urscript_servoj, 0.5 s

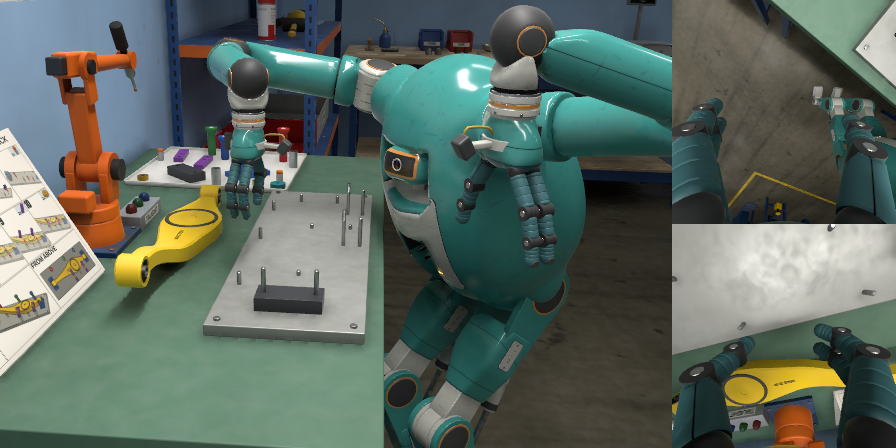R joints 114 57 -73 114 99 -89 35, 438 -79 920, 1 1 -100, 66 75 2, 66, tips 0 -42 146, 12 41 147, -12 41 147. L joints 129 129 -82 120 -67 107 -68, 300 466 1034, -1 -1 -100, 0 -100 1, 126, tips 0 75 145, 12 -74 147, -12 -74 147. Torso joints 397. Base. Camera 842 1087 1330, -42 -84 -34, -90 44 3
servoj([1.9956, 0.9866, -1.2800, 1.9919, 1.7214, -1.5545, 0.6095]) # right
rq_move(122) # right
set_thumb([0.000, -0.042, 0.146]) # right
set_index([0.012, 0.041, 0.147]) # right
set_middle([-0.012, 0.041, 0.147]) # right
servoj([2.2495, 2.2578, -1.4284, 2.1011, -1.1733, 1.8662, -1.1944]) # left
rq_move(0) # left
set_thumb([0.000, 0.075, 0.145]) # left
set_index([0.012, -0.074, 0.147]) # left
set_middle([-0.012, -0.074, 0.147]) # left
set_torso([0.397])
set_base([0.000, 0.000, 0.0000])

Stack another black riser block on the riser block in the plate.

servoj([1.8501, 1.4605, -1.2466, 2.1496, 1.7557, -1.5183, 0.4125]) # right
rq_move(121) # right
set_middle([-0.012, 0.042, 0.147]) # right
servoj([2.2485, 2.2567, -1.4298, 2.1018, -1.1748, 1.8653, -1.1938]) # left
